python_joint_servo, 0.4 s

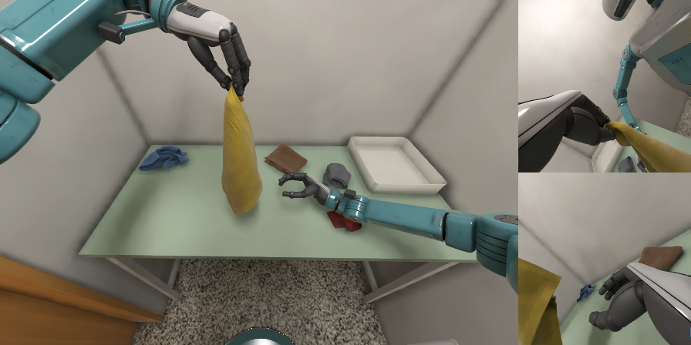R joints 57 48 -90 79 36 36 113, 519 -122 903, -5 100 -4, 100 5 0, 34, tips 15 22 124, 21 71 126, 4 72 125. L joints 106 16 -71 55 140 -88 -70, 500 4 1228, -7 -39 -92, 46 80 -38, 0, tips 16 -39 125, 21 -53 126, 5 -48 126. Torso joints 308. Base. Head -5 46. Camera 148 -7 1365, 69 -6 -72, -9 -100 0
right.servo_j([0.988, 0.832, -1.577, 1.385, 0.631, 0.624, 1.972])
right.gripper.move(0.034)
right.move_thumb(0.015, 0.022, 0.124)
right.move_index(0.021, 0.071, 0.126)
right.move_middle(0.004, 0.072, 0.125)
left.servo_j([1.855, 0.283, -1.235, 0.961, 2.450, -1.537, -1.230])
left.gripper.move(0.000)
left.move_thumb(0.016, -0.039, 0.125)
left.move_index(0.021, -0.053, 0.126)
left.move_middle(0.005, -0.048, 0.126)
torso.move(0.308)
base.move(0.000, 0.000, 0.000)
head.move(-0.088, 0.803)

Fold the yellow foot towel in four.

right.gripper.move(0.035)
right.move_middle(0.004, 0.071, 0.125)
left.move_thumb(0.020, -0.074, 0.108)
left.move_index(0.019, -0.029, 0.114)
left.move_middle(0.005, -0.035, 0.119)
